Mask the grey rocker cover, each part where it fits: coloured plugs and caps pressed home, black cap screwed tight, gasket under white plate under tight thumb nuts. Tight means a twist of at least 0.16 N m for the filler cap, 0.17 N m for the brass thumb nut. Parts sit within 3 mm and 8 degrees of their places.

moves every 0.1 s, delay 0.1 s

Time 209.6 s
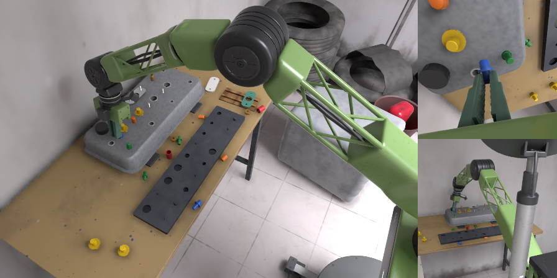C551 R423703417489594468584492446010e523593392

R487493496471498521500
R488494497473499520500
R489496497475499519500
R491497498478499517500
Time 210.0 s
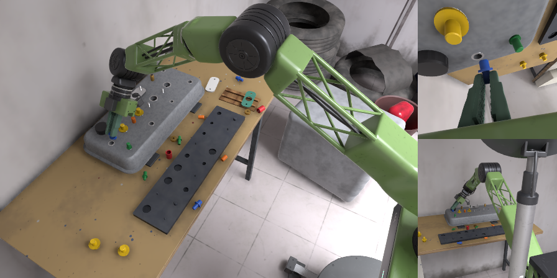C551 R418700415466569435587496450010e526600405

R494501499482500514500
R496503499488500510500
R498506499494500505500
hold
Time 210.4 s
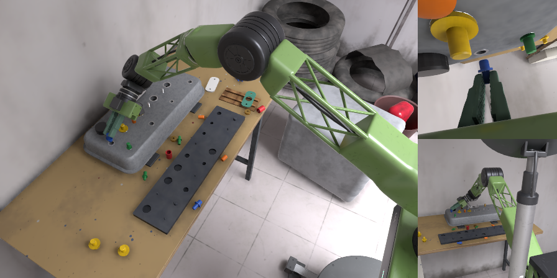C551 R416701415458550424587500451010e525608411

R500502500
hold
hold
hold
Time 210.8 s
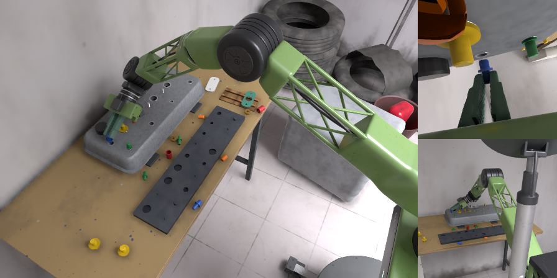C551 R416702415458550424587500451010e525608411

R500501500
R500502500500500501500
R501504500
R501505500
R500505500
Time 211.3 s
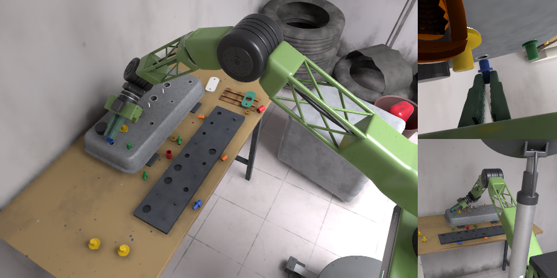C551 R416703415457549424587500451010e525609411

R500505500
R500505500
R500505500
R500505500
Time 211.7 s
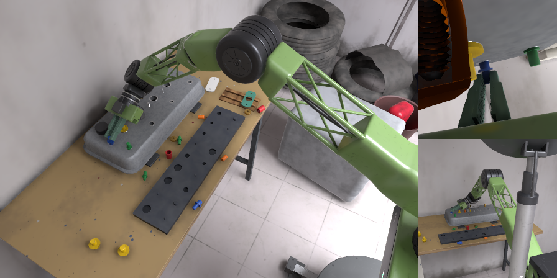C551 R416705415457549424587500451010e524610411

R500506500
R500508500
R500508500
hold
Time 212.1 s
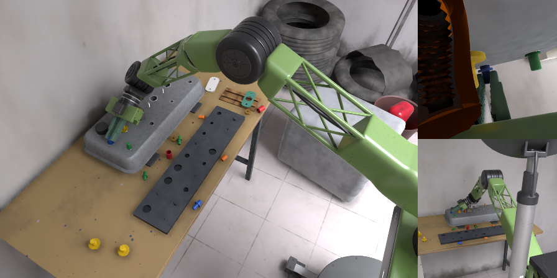C551 R416706415457549424587501451010e524611412

R500500500
hold
hold
hold
